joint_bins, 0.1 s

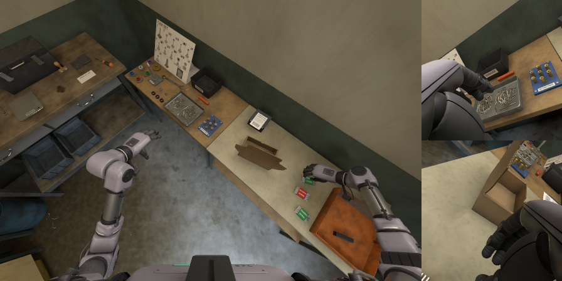R joints -13 57 74 102 -62 -89, 312 -554 118, 0 0 -100, 55 83 0, 20, tips 15 29 124, 22 64 125, 5 64 125, -12 65 122, -32 66 109. L joints -10 24 134 32 -71 -5, 429 271 309, 19 -8 -98, -89 41 -20, 96, tips 15 12 123, 26 -105 124, 5 -106 125, -16 -106 122, -40 -102 103. Torso joints 684. Base. Head 0 69. Camera 216 0 932, 36 0 -93, 0 -100 0

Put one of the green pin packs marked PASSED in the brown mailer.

128 128 128 128 128 128 54 128 128 128 128 128 128 128 128 128 128 128 128 128 128 128 128 129 128 128 129 129 255 128 128 128 128 128 128 128 128 128 128 128 128 128 128 128 128 132 124 120 128 128
